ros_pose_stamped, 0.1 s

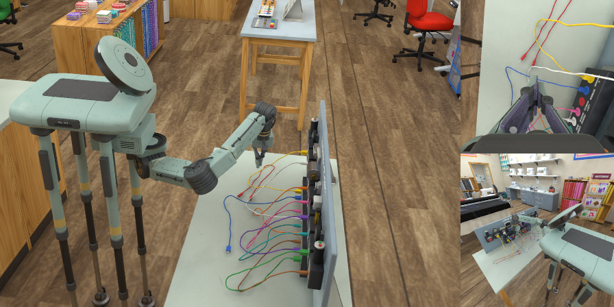R 657 70 214, -4 13 -99, 97 22 -1, 0. Base. Camera 730 -1613 1259, -10 85 -52, 99 13 3
pose: {position: {x: 0.6572, y: 0.0701, z: 0.2144}, orientation: {x: -0.621, y: -0.780, z: -0.040, w: 0.057}}
gripper: {position: 0.0000}
base: {forward: 0.0000, left: 0.0000, turn_left: 0.000}

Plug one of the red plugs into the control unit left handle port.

pose: {position: {x: 0.6293, y: 0.0790, z: 0.2154}, orientation: {x: -0.437, y: -0.896, z: -0.029, w: 0.069}}
base: {forward: 0.0002, left: 0.0000, turn_left: 0.000}
